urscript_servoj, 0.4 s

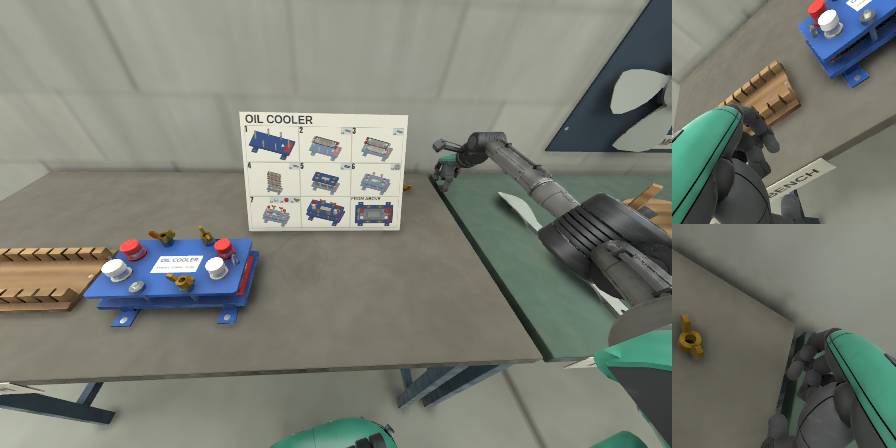R joints 73 48 -51 41 63 -54 8, 667 -535 885, 1 4 -100, 95 -32 0, 22, tips 17 21 107, 17 72 107, 6 44 74, -10 40 66, -22 39 59. L joints -22 38 65 131 76 -96 -15, 301 463 979, 0 0 -100, -99 17 0, 27, tips 16 -18 107, 16 -76 108, 7 -43 74, -10 -40 66, -22 -39 60. Torso joints 240. Base. Head -15 36. Camera 140 -23 1297, 70 -21 -68, -26 -97 3
servoj([1.2773, 0.8457, -0.8964, 0.7196, 1.0931, -0.9407, 0.1320]) # right
rq_move(197) # right
set_thumb([0.017, 0.021, 0.107]) # right
set_index([0.017, 0.072, 0.107]) # right
set_middle([0.006, 0.044, 0.074]) # right
set_ring([-0.010, 0.040, 0.066]) # right
set_little([-0.022, 0.039, 0.059]) # right
servoj([-0.3821, 0.6695, 1.1364, 2.2784, 1.3224, -1.6733, -0.2645]) # left
rq_move(183) # left
set_thumb([0.016, -0.018, 0.107]) # left
set_index([0.016, -0.076, 0.108]) # left
set_middle([0.007, -0.043, 0.074]) # left
set_ring([-0.010, -0.040, 0.066]) # left
set_little([-0.022, -0.039, 0.060]) # left
set_torso([0.240])
set_base([0.000, 0.000, 0.0000])
set_head([-0.2634, 0.6290])

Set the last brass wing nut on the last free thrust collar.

servoj([1.4705, 0.5385, -0.8894, 0.1783, 1.0142, -0.8194, 0.0187]) # right
set_thumb([0.016, 0.021, 0.107]) # right
set_ring([-0.010, 0.040, 0.065]) # right
set_little([-0.021, 0.039, 0.060]) # right
servoj([-0.3825, 0.6685, 1.1363, 2.2779, 1.3226, -1.6732, -0.2654]) # left
rq_move(182) # left
set_ring([-0.010, -0.040, 0.065]) # left
set_base([0.000, 0.000, 0.0003])
